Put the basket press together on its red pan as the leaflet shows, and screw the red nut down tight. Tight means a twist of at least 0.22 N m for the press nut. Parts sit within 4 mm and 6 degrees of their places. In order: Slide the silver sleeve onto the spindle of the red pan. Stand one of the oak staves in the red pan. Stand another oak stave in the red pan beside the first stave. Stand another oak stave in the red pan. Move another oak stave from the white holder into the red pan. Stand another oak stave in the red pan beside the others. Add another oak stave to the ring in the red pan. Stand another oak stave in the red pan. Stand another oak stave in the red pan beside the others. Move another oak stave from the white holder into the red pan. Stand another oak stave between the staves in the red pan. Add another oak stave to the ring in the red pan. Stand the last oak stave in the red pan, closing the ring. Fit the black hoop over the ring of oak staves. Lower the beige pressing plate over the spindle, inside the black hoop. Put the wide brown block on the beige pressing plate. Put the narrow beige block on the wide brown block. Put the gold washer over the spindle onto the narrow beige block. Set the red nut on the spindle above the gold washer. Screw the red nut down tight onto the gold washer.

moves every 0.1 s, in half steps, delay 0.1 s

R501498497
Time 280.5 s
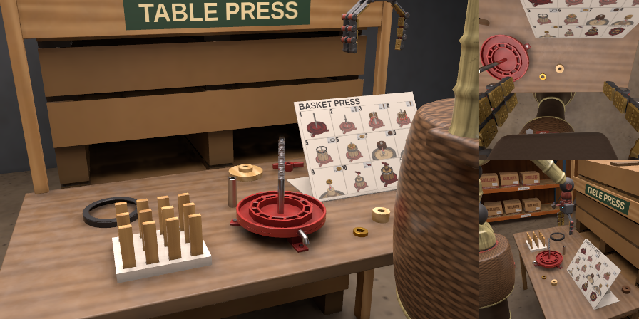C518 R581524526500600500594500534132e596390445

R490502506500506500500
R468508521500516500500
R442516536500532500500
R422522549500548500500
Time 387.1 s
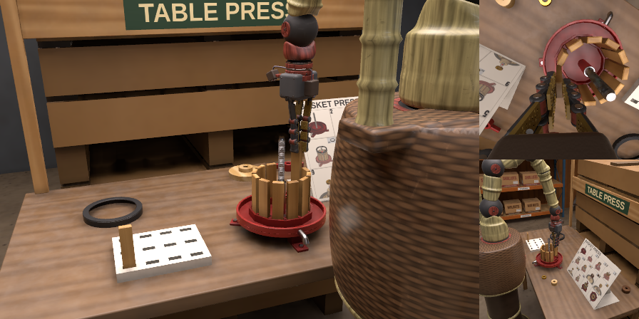C518 R533581512500600500433500426010e551416477

R503518498
hold
hold
hold
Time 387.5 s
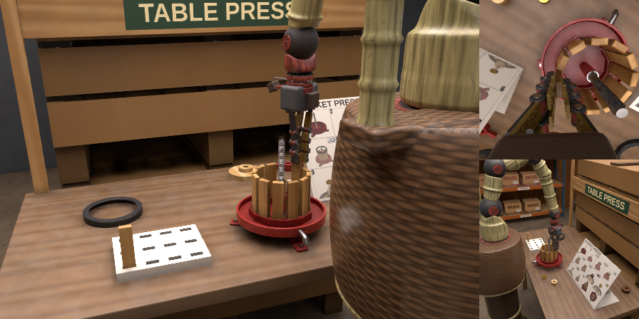C518 R534585512500600500433500426010e550418478

R503508501
R504518502501502502500
R503522501
R503516501
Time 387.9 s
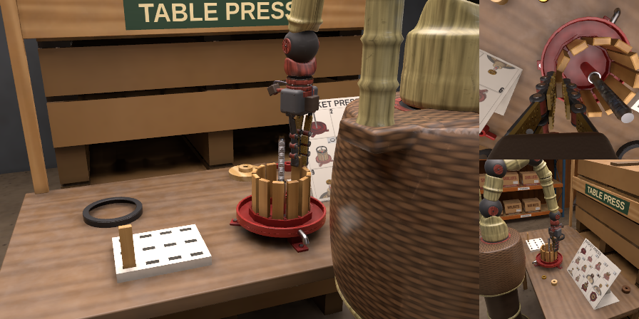C518 R534589512500600501433500426010e550420480

R502514499
R502516496
R501516497
R502510499
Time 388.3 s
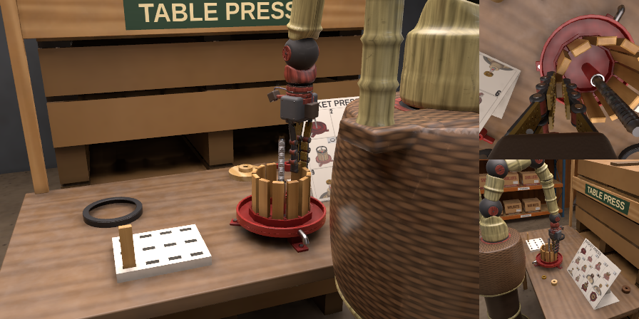C518 R534593512500600501433500426010e548423482

hold
hold
R503498498
hold
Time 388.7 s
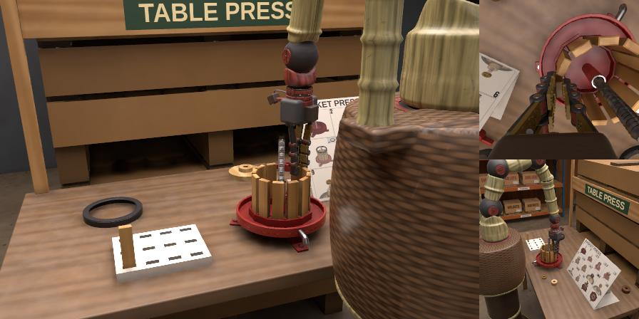C518 R534593512500600501433500426010e548424483

hold
hold
R502498499
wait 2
R502498499500500500520
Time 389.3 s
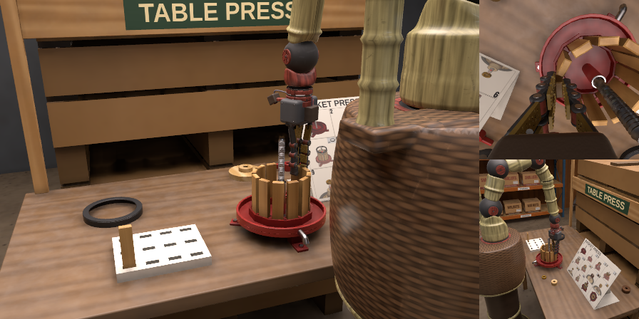C518 R534593512500600501433500426010e548424483

hold
hold
hold
hold
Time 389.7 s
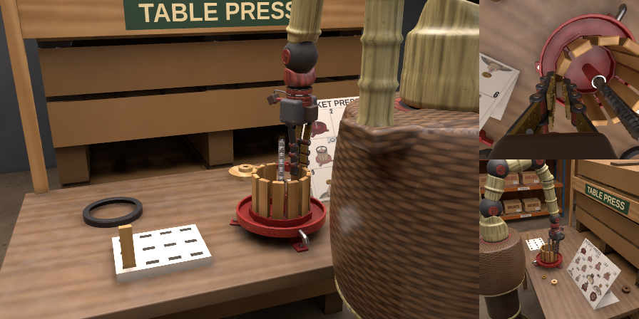C518 R533593512500600500433500426015e548424483

hold
hold
hold
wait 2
R503472498
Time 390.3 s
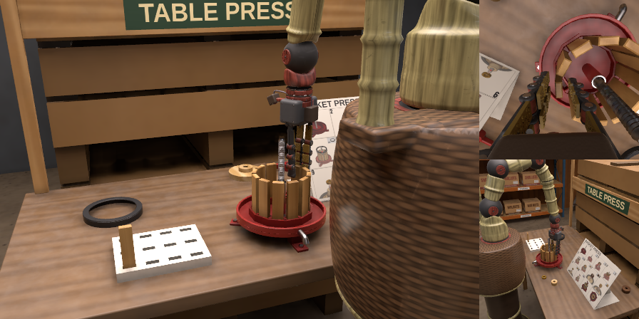C518 R533593512500600501433500426030e548424483

R503442498
R503412501
R502396496500498500500
R494388494500492500500
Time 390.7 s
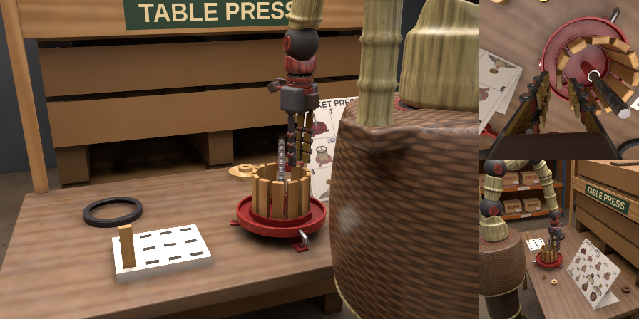C518 R534581512500600501433501426030e553412474

R482392485497488499500
R457410469497482499500
R433434456497478499500
R417464444497476499500
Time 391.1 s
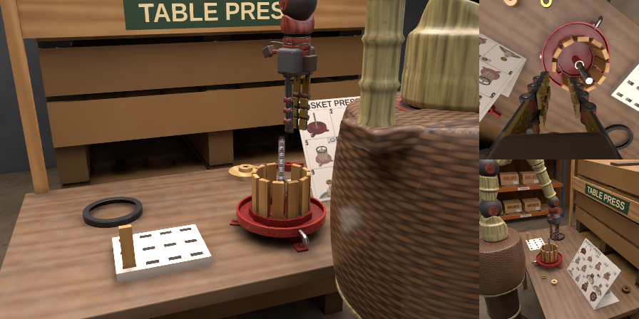C518 R527560507499600501441501419030e554400460

R409484439498474501500
R407498436498472501500
R407500436498470501500
R409506435498468501500
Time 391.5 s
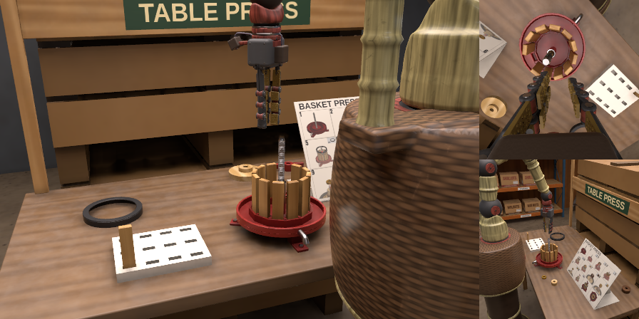C518 R508558495500600501457501410030e545400453

R410510436499468503500
R410518436499468503500
R408522437497466502500
R410528436497466502500
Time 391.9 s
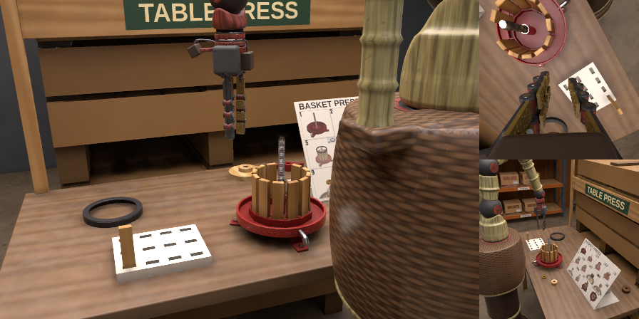C518 R489561482501600501479501402030e533404449

R412532440499468503500
R417538440499468503500
R417542440499470503500
R417546440499470503500
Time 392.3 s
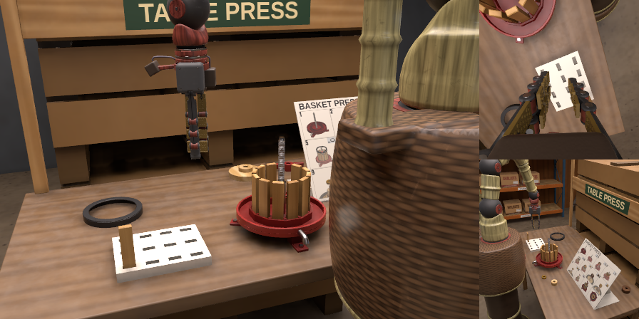C518 R470569470501600501503501400030e519412445

R418548441498472501500
R419550443498474501500
R421552444499478503500
R427552445499480503500
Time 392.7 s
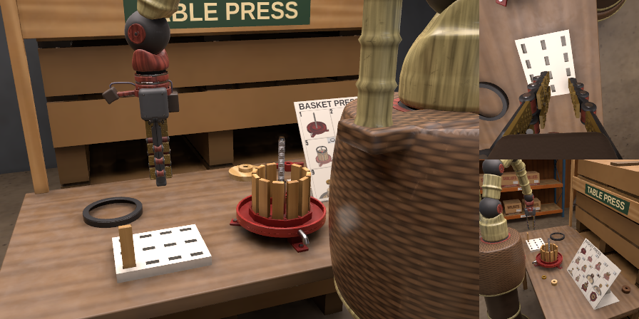C518 R452579458501600501522500402030e505423440

R435548452499484503500
R453540467499490503500
R474532478
R491518489499498503500
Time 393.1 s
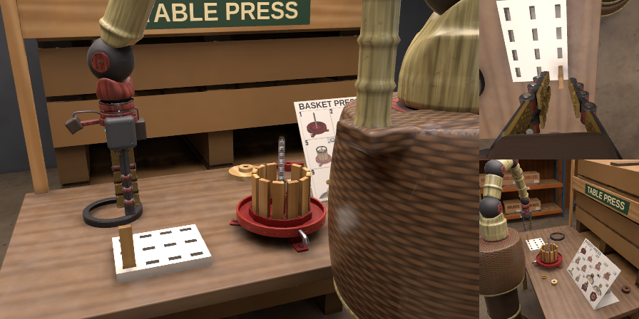C518 R440589450501600501531500405030e496433436

R500504496
hold
hold
R502512499
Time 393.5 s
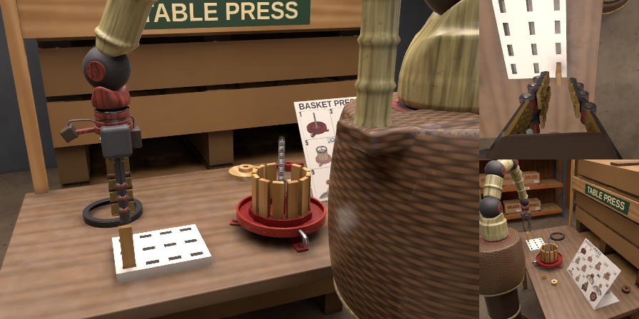C518 R439591449500600500531500405030e496433436

R502526499
R502538499
R500538500499502503470
R504532500
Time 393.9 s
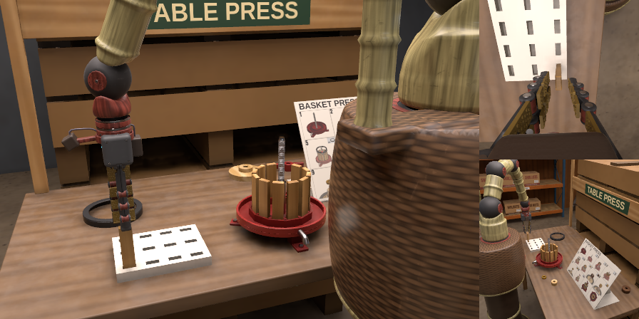C518 R439598449501600500531500405030e493439437

R503520498
R502508499
hold
R502496499
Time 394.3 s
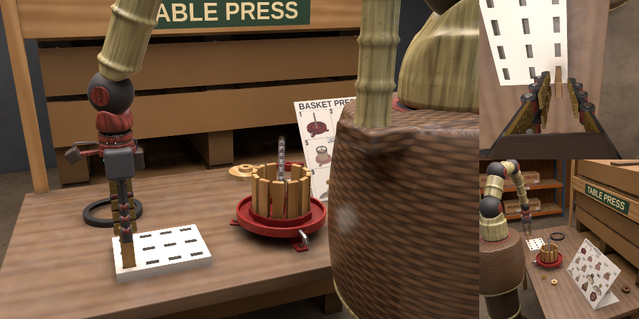C518 R439602449500600500531500405021e492442437

hold
hold
hold
hold
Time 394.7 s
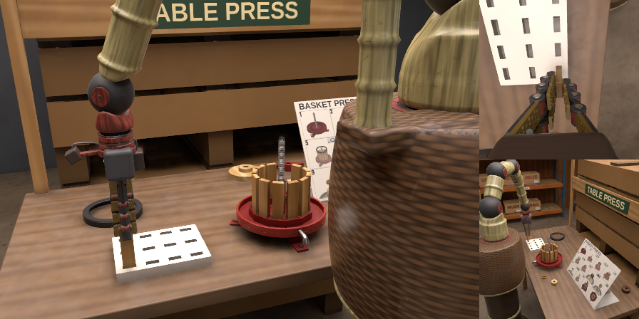C518 R439602449500600500531500405010e492442437

hold
hold
R502494499
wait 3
R504472500
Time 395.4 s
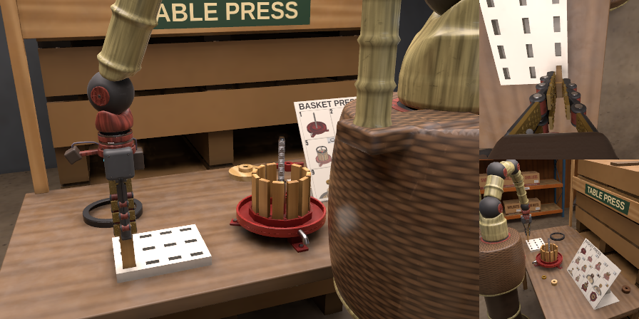C518 R439602449500600500531500405010e492442437

R508444502
R518418515500502500500
R536412530499506498500
R551420549499510498500
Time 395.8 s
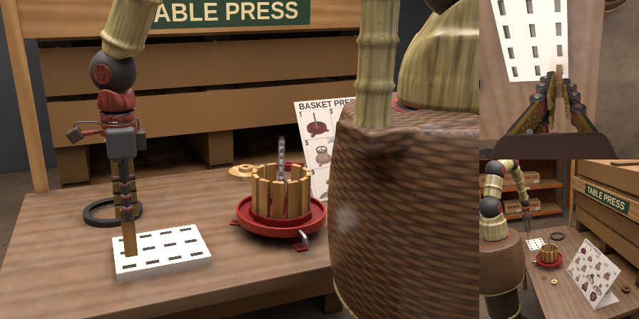C518 R443588453499600500529500404010e499430438

R565436562501510497500
R574454568501512497500
R576464572501514497500
R579468572501514497500
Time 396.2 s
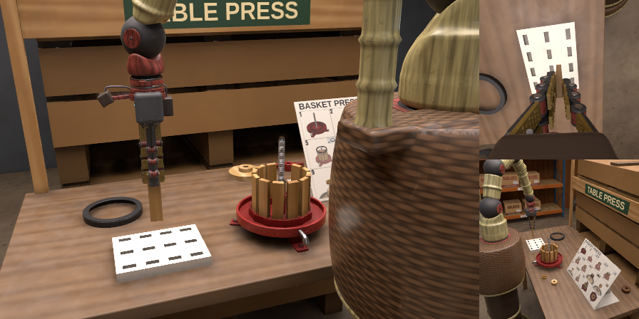C518 R457577467499600500520500402010e511419445

R579468572502514499500
R580468571502516499500
R581468573502516499500
R580466574501516497500
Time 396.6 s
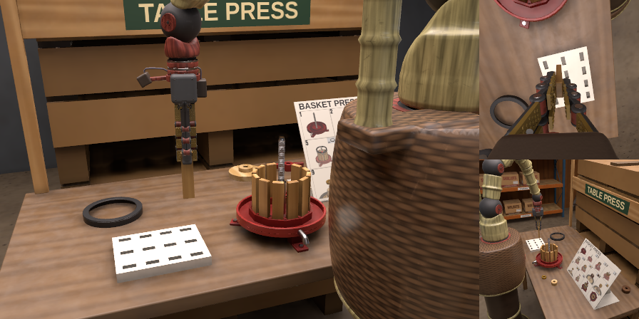C518 R473571482499600500509500400010e522413453

R580466571501518497500
R580468571501518497500
R584468569502516499500
R586468566502516499500
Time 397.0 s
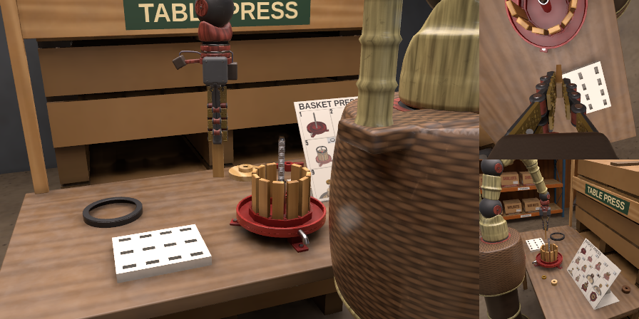C518 R489564497499600500496499400010e534408459

R589466562501514497500
R593468557501514497500
R594468552501514497500
R597474541501512497500
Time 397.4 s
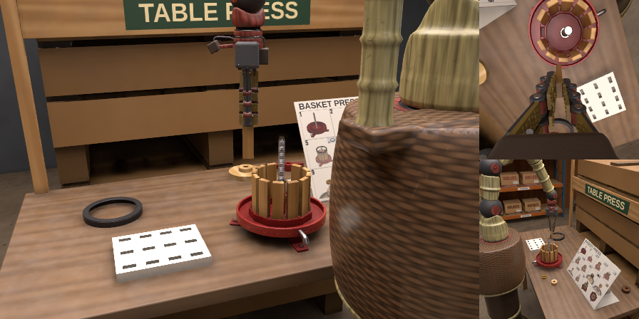C518 R508558510499600500486499401010e546403462

R598480534501510497500
R583498524501508497500
R561516518501506497500
R535530508
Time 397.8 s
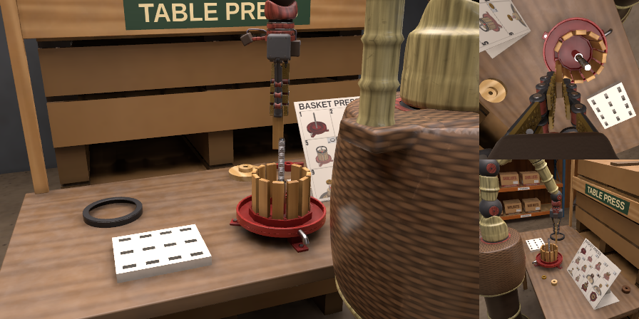C518 R524557515499600500480499402010e554401464

R515530503
R504518500
hold
hold
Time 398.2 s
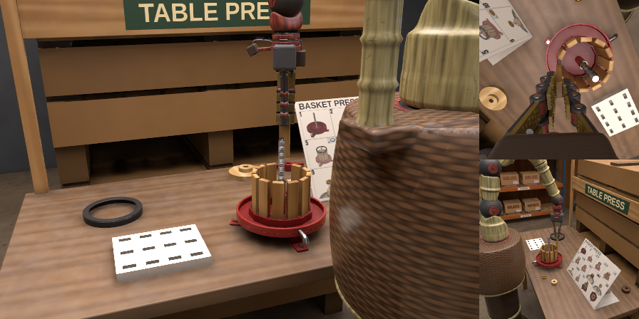C518 R526562516500600500480500402010e553404467

hold
hold
hold
hold
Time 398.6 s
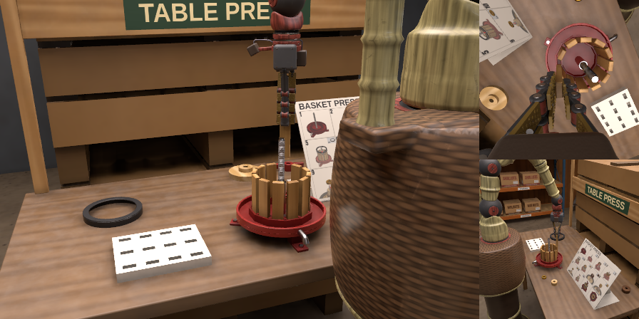C518 R526562516500600500480500402010e553404467

R503498501
hold
hold
hold
R502512496
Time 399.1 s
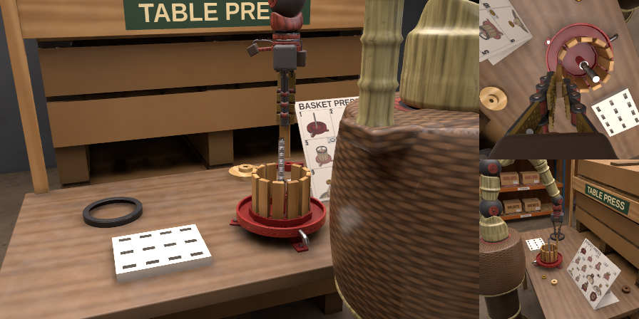C518 R526562516500600500480500402010e553404467

R502530496501500502500
R503556498
R503572501
R503582498
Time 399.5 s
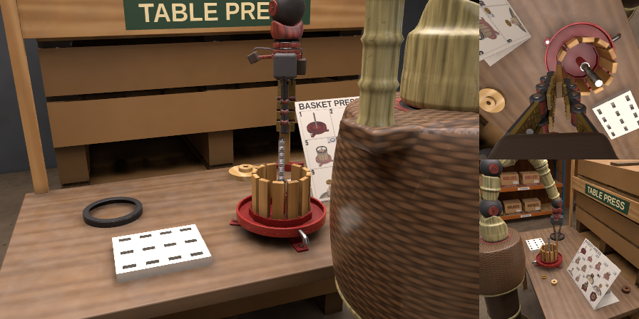C518 R526571516500600500479500402010e550411474

R503578498
R502562496
R503542498
R502524496
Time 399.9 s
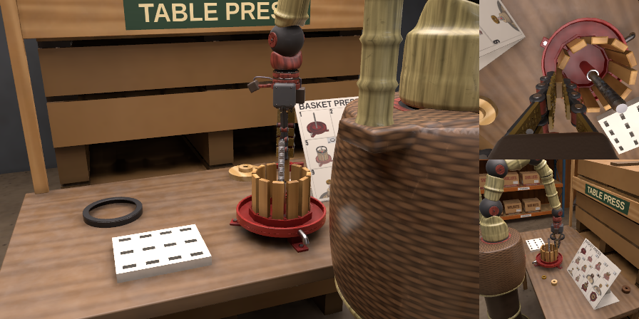C518 R526587516500600500479500402010e546421481

R503516498
R502514499
R502516499
R502514499
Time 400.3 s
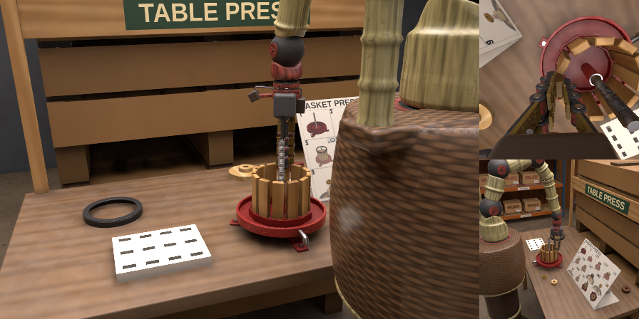C518 R526591516500600500479500402010e545424483

R503510498
R503504498
hold
hold
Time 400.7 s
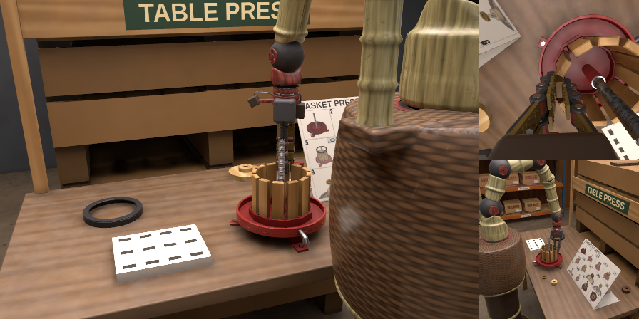C518 R526593516500600500479500402010e544426484

hold
hold
R502496499500500500520
hold
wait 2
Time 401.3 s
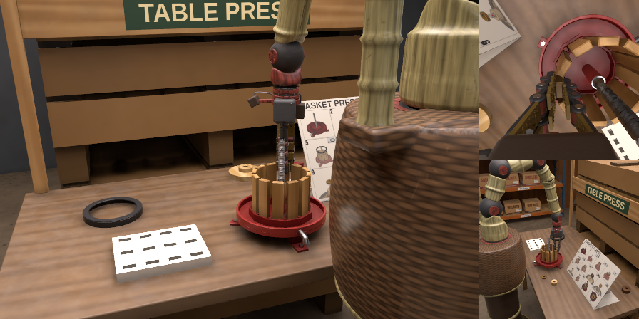C518 R526593516500600500480500402010e544426483

hold
hold
hold
hold
